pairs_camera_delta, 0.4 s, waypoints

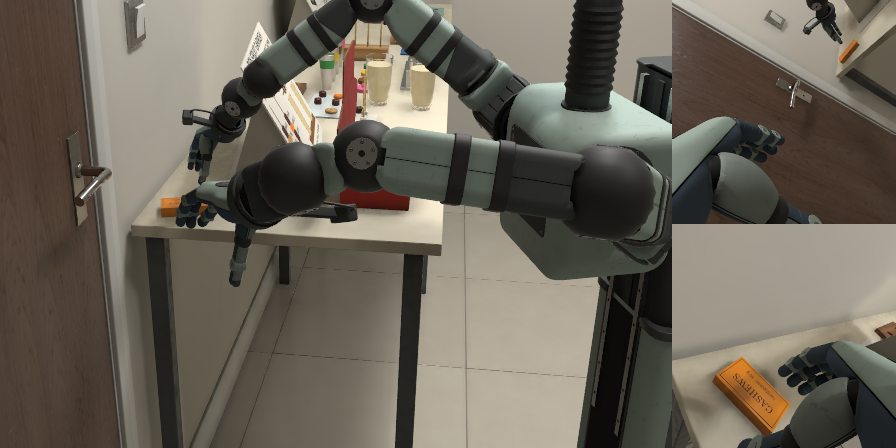R -255 -97 1686, -29 90 31, -33 -40 85, 64, tips 13 1 104, 18 77 105, 3 77 105, -11 78 102. L -135 27 1033, -33 76 56, 49 65 -58, 81, tips 13 10 103, 18 -89 104, 3 -89 105, -11 -90 102. Base. Camera 702, 1 -91 -41

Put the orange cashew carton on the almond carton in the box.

R: position x=-19 y=-3 z=+61 rotation rx=-1.7 ry=+8.1 rz=+5.3 grip=+1 thumb thumb_x=+0 thumb_y=+0 thumb_z=+0 index index_x=+0 index_y=+0 index_z=+0 middle middle_x=+0 middle_y=+0 middle_z=+0 ring ring_x=+0 ring_y=-1 ring_z=+0 | L: position x=+0 y=+0 z=+1 rotation rx=+0.0 ry=+0.0 rz=+0.0 | base forward=+0 left=+0 turn_left=+0.0
